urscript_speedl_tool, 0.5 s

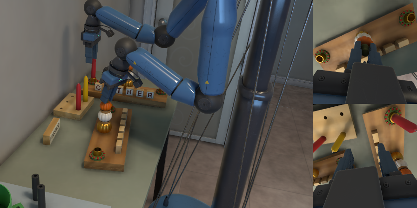R -225 602 1552, 0 100 0, 19 0 98, 52. L -117 624 1220, -26 95 18, 57 0 82, 17. Base. Camera 803, 5 46 89, 99 -11 0

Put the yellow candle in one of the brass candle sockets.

speedl(in_tool([-0.005, -0.013, 0.002, 0.00, 0.06, -0.02]), a=5) # right
rq_move(145) # right
speedl(in_tool([0.001, -0.001, -0.015, 0.00, 0.00, 0.00]), a=5) # left
rq_move(170) # left
set_base([0.000, 0.000, 0.000])
